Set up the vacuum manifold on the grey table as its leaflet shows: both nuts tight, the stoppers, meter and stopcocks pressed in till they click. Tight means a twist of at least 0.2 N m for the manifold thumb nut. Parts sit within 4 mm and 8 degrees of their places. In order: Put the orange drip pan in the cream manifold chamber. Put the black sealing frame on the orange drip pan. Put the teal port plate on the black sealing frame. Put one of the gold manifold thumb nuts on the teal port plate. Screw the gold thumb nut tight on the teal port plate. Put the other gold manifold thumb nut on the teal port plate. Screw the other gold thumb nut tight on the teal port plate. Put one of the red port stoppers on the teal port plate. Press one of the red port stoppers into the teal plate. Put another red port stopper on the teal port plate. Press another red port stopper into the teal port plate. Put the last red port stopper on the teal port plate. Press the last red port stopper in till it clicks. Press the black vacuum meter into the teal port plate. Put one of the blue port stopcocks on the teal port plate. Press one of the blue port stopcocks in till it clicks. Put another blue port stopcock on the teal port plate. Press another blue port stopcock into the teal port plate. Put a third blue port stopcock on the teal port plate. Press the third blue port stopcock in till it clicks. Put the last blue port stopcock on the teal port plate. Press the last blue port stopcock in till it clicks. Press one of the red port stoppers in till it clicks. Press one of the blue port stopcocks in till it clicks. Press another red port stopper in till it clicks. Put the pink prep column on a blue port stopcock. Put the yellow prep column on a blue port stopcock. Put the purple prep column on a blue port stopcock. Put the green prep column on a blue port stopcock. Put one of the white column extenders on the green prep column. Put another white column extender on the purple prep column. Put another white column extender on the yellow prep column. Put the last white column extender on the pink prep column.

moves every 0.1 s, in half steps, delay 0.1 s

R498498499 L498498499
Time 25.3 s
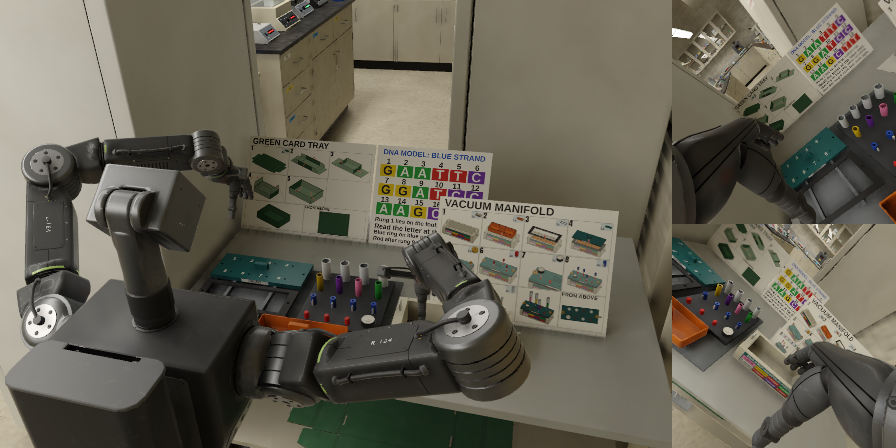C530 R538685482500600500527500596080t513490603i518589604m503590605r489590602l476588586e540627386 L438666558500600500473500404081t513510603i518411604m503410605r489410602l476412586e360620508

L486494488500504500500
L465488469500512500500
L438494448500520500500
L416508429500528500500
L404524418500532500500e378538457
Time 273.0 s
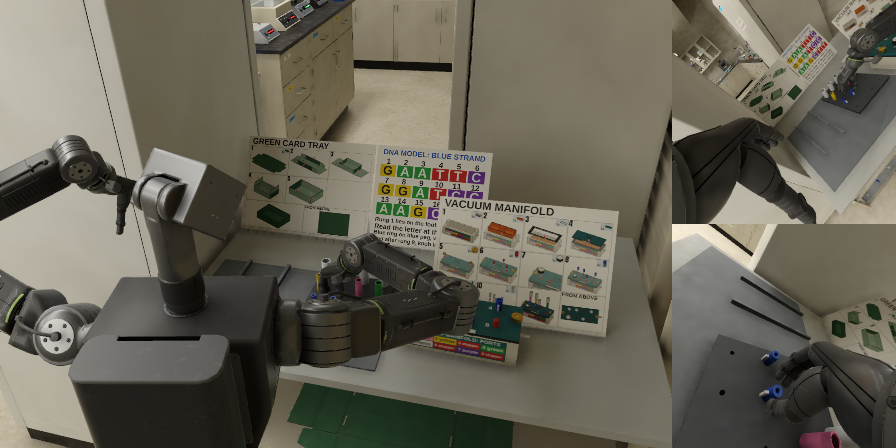C530 R489734557500600501430500571022t513521604i520556605m505555605r492533555l483533550e550685481 L390654524500600500454500411081t513510603i518411604m503410605r489410602l476412586e318634466

R500502497t500504500i500496500m500494500
Rt499504500i500496500m500494500
Rt499504500i500496500m500494500
Rt500504500i500496500m500498499
Rt500499500i500496500m500500499
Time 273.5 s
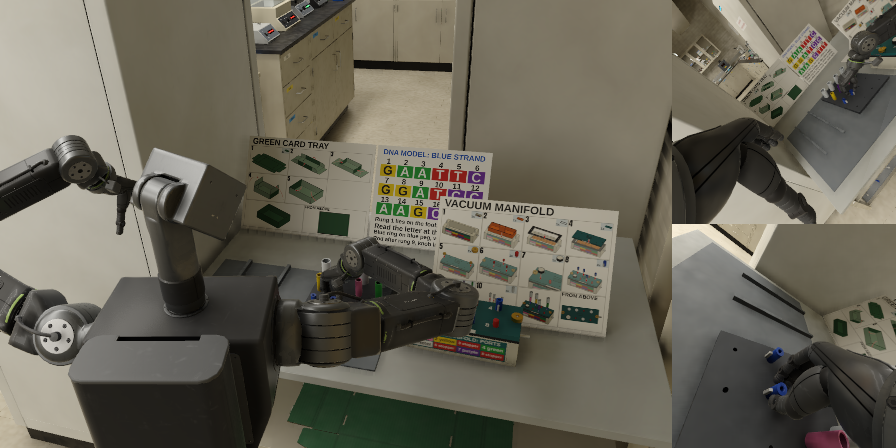C530 R489736557500600501430499571010t513526605i520550605m506547606r492533555l483533550e550685480 L390654523500600500454500411081t513510603i518411604m503410605r489410602l476412586e318635466

Ri500495500
Rt500505499i500499500m500496499
Rt501512497i499499499m499494498r500501498l500500499
Ri499499498r500500497l500500498
Ri499497498l501498499
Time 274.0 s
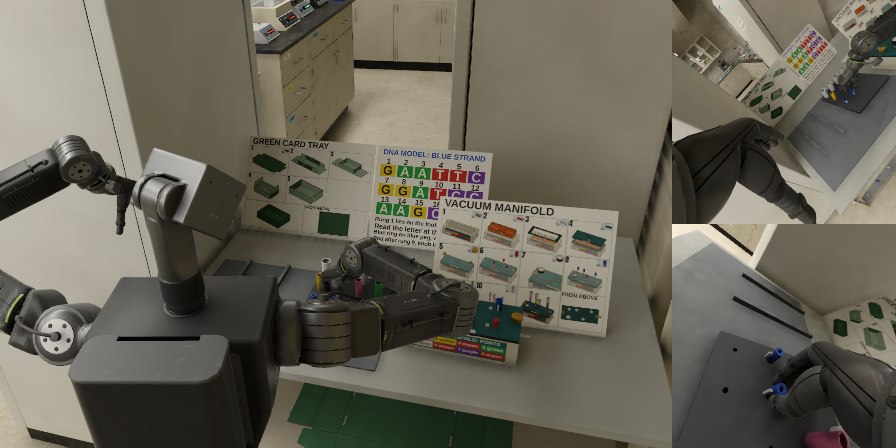C530 R489736557500600501430499571008t513527605i520548606m506547606r492534555l482533550e550685480 L390654523500600500454500411081t513510603i518411604m503410605r489410602l476412586e318635466

hold
Rt500508498i499496499
hold
Rl501499501
hold
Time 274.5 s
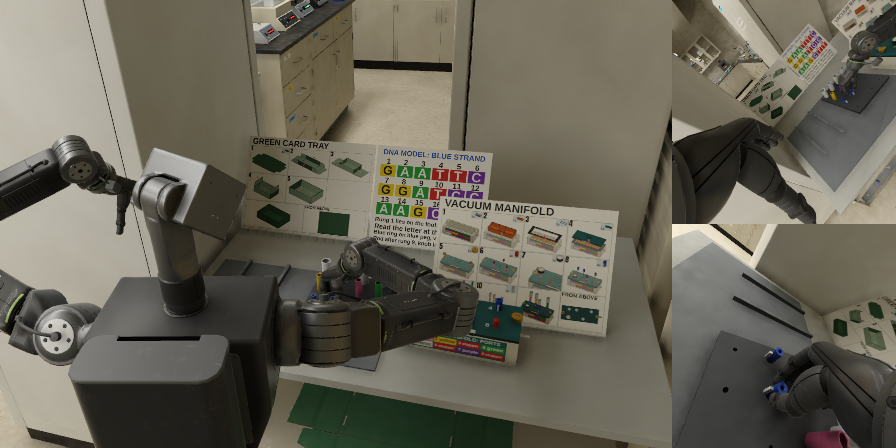C530 R489736557500600501430499571007t513528605i520549605m505547606r492533553l483531549e550685480 L390654523500600500454500411081t513510603i518411604m503410605r489410602l476412586e318634466

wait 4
R502482499
R503464498
R518448494
R538444487
R571442478
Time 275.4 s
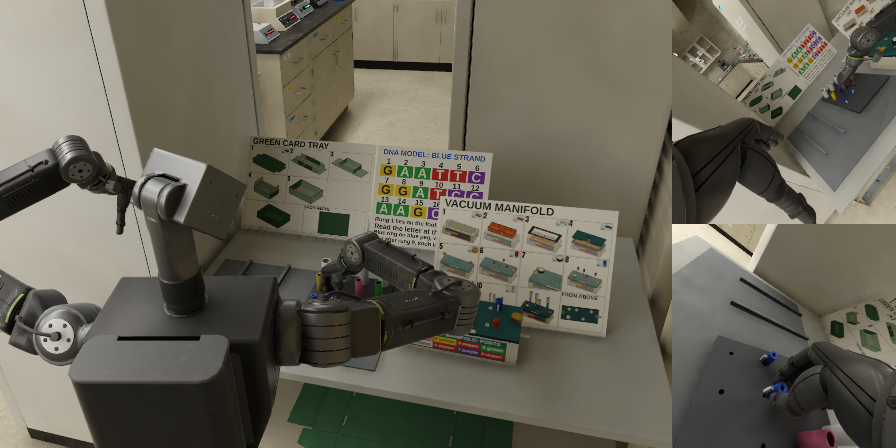C530 R489732557500600501430499571007t513528605i520549605m505547606r492533553l484530549e551683480 L390654524500600500454500411081t513510603i518411604m503410605r489410602l476412586e318635466

R595442470500502500500
R611444466
R617448464
R618450465498502501500
R618452465
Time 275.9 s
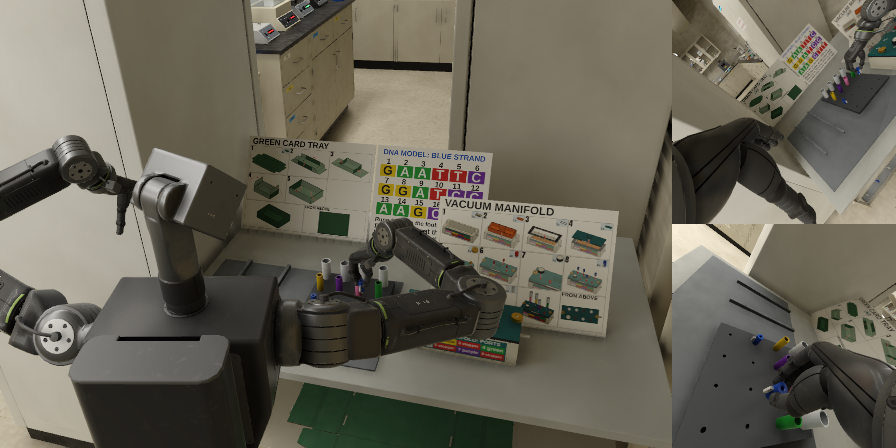C530 R510719551500600501431499572007t513528605i520549605m505547606r492533553l484530549e560676468 L390654523500600500454500411081t513510603i518411604m503410605r489410602l476412586e318635466

R621452466499502498500
R620454464499502498500
R622460463
R622468463500502500500
R624482463500504500500
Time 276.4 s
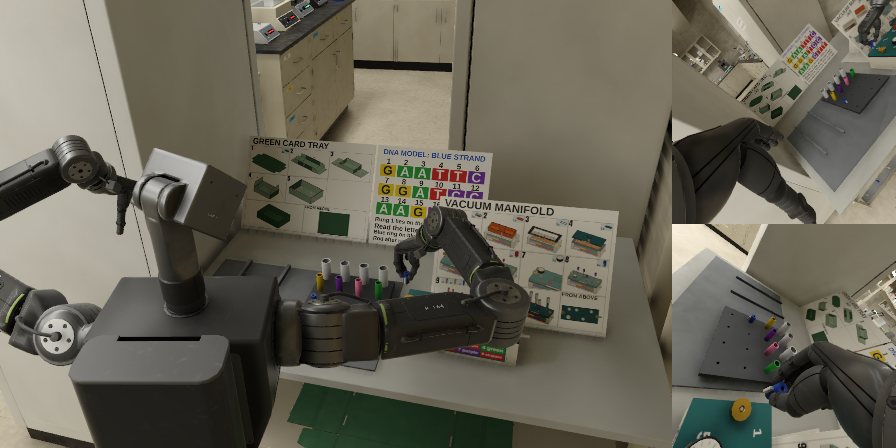C530 R535709544500600500432499573007t513528605i520549605m505547606r492533553l484530549e565669454 L390654523500600500454500411081t513510603i518411604m503410605r489410602l476412586e318635466

R618500465
R592530473
R557554483
R526546491
R509524496
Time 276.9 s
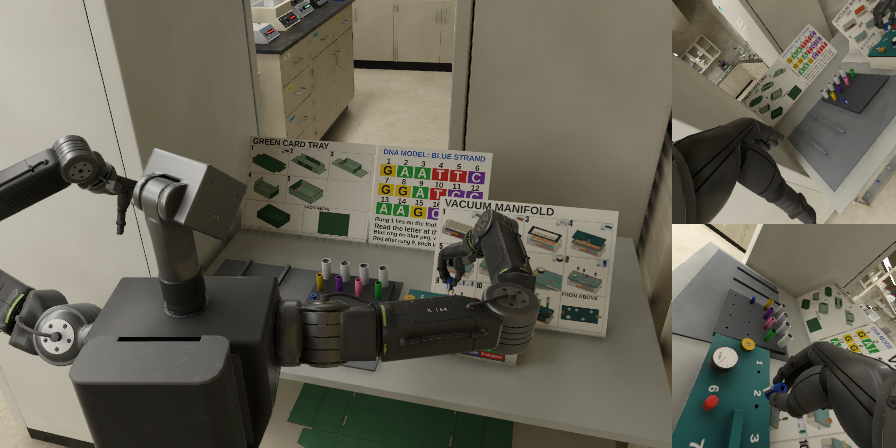C530 R560711537499600500433499574007t513528605i520549605m505547606r492533553l484530549e567666448 L390654523500600500454500411081t513510603i518411604m503410605r489410602l476412586e318635466

hold
hold
hold
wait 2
R496498498
R494496499
